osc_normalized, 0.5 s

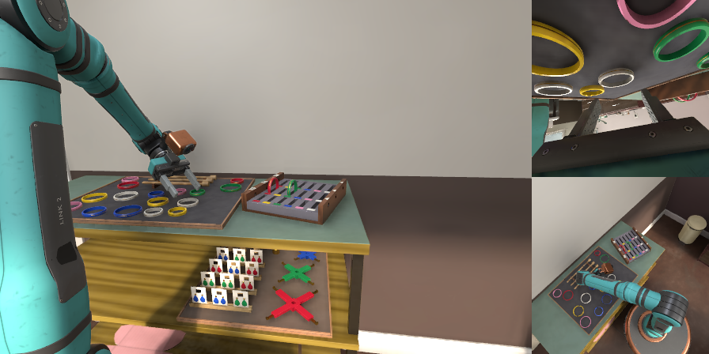R 512 -167 55, -58 -53 -62, 67 -74 0, 71. Camera -341 -292 314, 95 -13 -27, -14 -99 -3

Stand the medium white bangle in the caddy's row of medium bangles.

[0.000, 0.000, -0.156, 0.000, 0.000, 0.000, -0.29]
